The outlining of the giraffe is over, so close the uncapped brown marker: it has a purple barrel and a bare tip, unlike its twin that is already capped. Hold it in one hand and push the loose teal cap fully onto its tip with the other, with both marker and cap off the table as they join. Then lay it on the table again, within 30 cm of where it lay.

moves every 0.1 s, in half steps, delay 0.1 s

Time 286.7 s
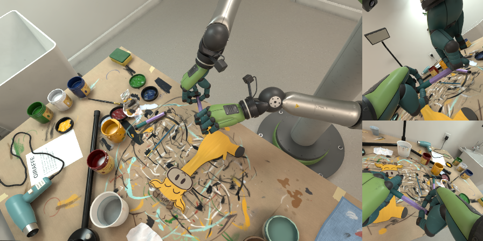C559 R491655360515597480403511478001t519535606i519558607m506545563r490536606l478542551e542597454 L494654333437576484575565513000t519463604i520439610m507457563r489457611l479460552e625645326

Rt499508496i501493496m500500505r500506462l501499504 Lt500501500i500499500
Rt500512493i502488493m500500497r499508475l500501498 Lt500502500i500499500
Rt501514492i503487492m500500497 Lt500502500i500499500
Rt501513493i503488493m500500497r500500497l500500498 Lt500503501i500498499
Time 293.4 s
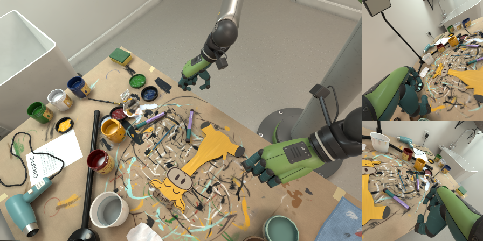C559 R489655373500599486400500500017t517525607i517569608m507544574r490540566l479539560e542598461 L528629289474597495595526519020t517478606i517428608m507457574r490460566l479461559e643612274

hold
hold
hold
hold
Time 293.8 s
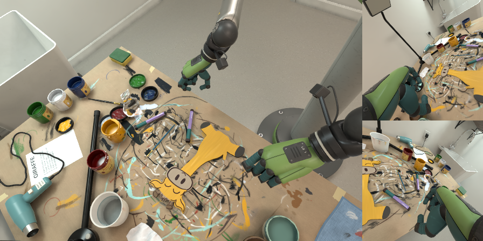C559 R489655373500599486400500500017t517525607i517569608m507544574r490540566l479539560e542598461 L528629289474597495595526519020t517478606i517428608m507457574r490460566l479461559e643612274

hold
hold
hold
hold
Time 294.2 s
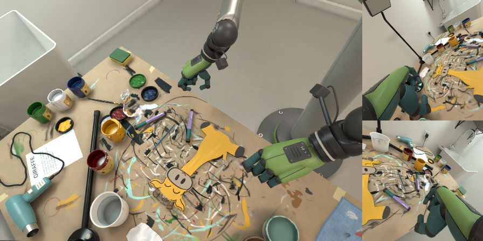C559 R489655373500599486400500500017t517525607i517569608m507544574r490540566l479539560e542598461 L528629289474597495595526519020t517478606i517428608m507457574r490460566l479461559e643612274

done
